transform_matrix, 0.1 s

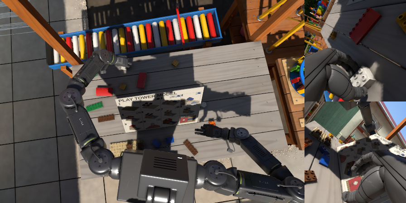R 243 -225 852, 4 49 -87, 7 87 49, 42, tips 13 12 104, 20 67 105, 5 67 105, -9 34 55, -18 33 50. L 597 247 781, 21 1 -98, -2 100 1, 30, tips 13 -18 105, 20 -60 106, 5 -61 105, -9 -34 56, -18 -33 50. Base. Camera 192 45 1933, 17 1 -98, 11 -99 1
right matrix: -0.997 0.072 0.041 0.243 0.083 0.868 0.490 -0.225 0.000 0.492 -0.871 0.852; gripper: 0.042; thumb: 0.013 0.012 0.104; index: 0.020 0.067 0.105; middle: 0.005 0.067 0.105; ring: -0.009 0.034 0.055; little: -0.018 0.033 0.050
left matrix: -0.977 -0.021 0.212 0.597 -0.020 1.000 0.010 0.247 -0.212 0.005 -0.977 0.781; gripper: 0.030; thumb: 0.013 -0.018 0.105; index: 0.020 -0.060 0.106; middle: 0.005 -0.061 0.105; ring: -0.009 -0.034 0.056; little: -0.018 -0.033 0.050
base: 0.000 0.000 0.000

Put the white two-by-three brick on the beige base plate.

right gripper: 0.043; little: -0.017 0.033 0.050
left matrix: -0.977 -0.021 0.211 0.597 -0.020 1.000 0.010 0.246 -0.212 0.006 -0.977 0.780; gripper: 0.015; thumb: 0.013 -0.017 0.105; index: 0.020 -0.059 0.105; middle: 0.005 -0.058 0.105; ring: -0.009 -0.034 0.055; little: -0.018 -0.032 0.049
